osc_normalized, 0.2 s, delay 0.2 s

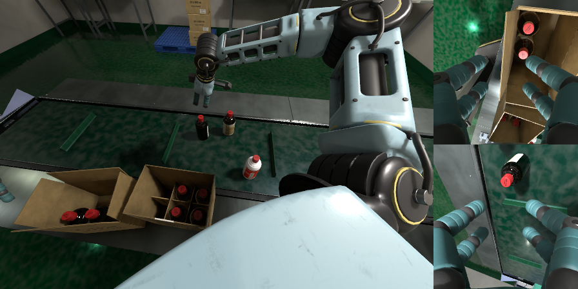R 565 -229 1101, 40 -5 -92, -72 61 -34, 44, tips 19 -30 131, 19 30 131, -19 30 131, -19 -30 131. L 408 373 1142, -17 1 -99, 93 -34 -16, 44, tips 18 30 131, 19 -30 131, -19 -30 131, -19 30 131. Base. Head -30 56. Camera 114 -35 1483, 48 -28 -83, -50 -87 0

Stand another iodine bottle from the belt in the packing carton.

[0.026, -0.006, -0.067, 0.000, 0.000, 0.000, 0.21, 0.000, 0.000, 0.000, 0.000, 0.000, 0.000, 0.000, 0.000, 0.000, 0.000, 0.000, 0.000, 0.000, 0.000, 0.000, 0.000, 0.000, 0.000, 0.20, 0.000, 0.000, 0.000, 0.000, 0.000, 0.000, 0.000, 0.000, 0.000, 0.000, 0.000, 0.000, 0.000, 0.000, 0.000, 0.000, 0.000]
